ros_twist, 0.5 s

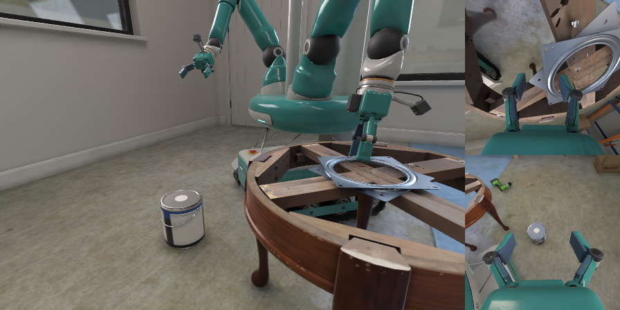R 455 -53 570, 50 70 -52, 82 -57 1, 96. L 142 510 390, 25 14 -96, 46 85 25, 62. Camera 520 935 566, -20 -93 -32, -97 22 -3

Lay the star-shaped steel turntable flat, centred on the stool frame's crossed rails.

right_twist: {linear: {x: 0.000, y: 0.000, z: 0.000}, angular: {x: 0.00, y: 0.00, z: 0.00}}
right_gripper: {position: 0.096}
left_twist: {linear: {x: -0.007, y: -0.005, z: 0.030}, angular: {x: 0.00, y: 0.00, z: 0.00}}
left_gripper: {position: 0.066}
